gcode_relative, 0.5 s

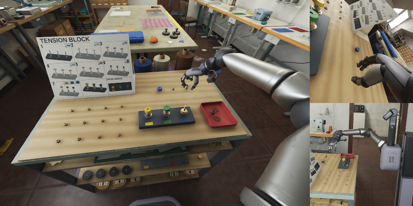R 579 -233 88, 0 2 -100, 68 73 1, 27, tips 13 19 104, 20 59 105, 5 59 105, -8 34 55. Base. Head -7 47. Camera 130 -12 472, 68 -8 -73, -12 -99 0

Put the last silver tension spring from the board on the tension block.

G91 G1 X50.6 Y-20.1 Z-26.0 A0.0 B0.2 C-8.2 S26.8
